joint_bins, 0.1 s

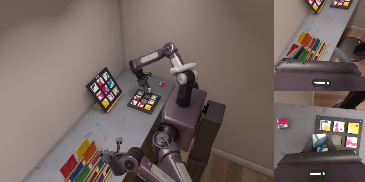R joints 124 42 -146 90 -83 35 110, 419 -368 77, -40 -8 -91, -19 98 0, 45. L joints 86 137 -50 138 -65 53 -132, 285 352 286, 49 -47 -73, -86 -40 -32, 110. Torso joints 702. Base. Camera -65 734 1180, 34 -65 -68, -89 -45 -3

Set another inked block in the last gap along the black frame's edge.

124 130 132 129 129 128 141 82 128 128 128 128 128 128 128 255 128 128 128 128
